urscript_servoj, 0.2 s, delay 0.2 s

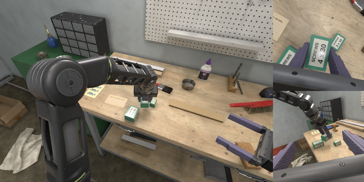R joints -71 -33 -90 129 42 57 58, 424 -145 239, 32 95 -7, 95 -32 0, 110. L joints -7 21 1 109 -48 42 59, 575 207 85, 36 14 -92, 35 -94 0, 44. Torso joints 571. Camera 48 31 684, 66 28 -69, 39 -92 0
servoj([-1.2410, -0.5738, -1.5735, 2.2552, 0.7306, 1.0035, 1.0166]) # right
rq_move(0) # right
servoj([-0.1265, 0.3589, 0.0233, 1.8937, -0.8344, 0.7390, 1.0338]) # left
rq_move(153) # left
set_torso([0.571])

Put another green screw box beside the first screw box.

servoj([-1.2423, -0.5733, -1.5744, 2.2547, 0.7311, 1.0020, 1.0168]) # right
servoj([-0.1228, 0.2557, 0.0615, 2.1331, -0.8703, 0.5925, 0.9036]) # left
rq_move(166) # left
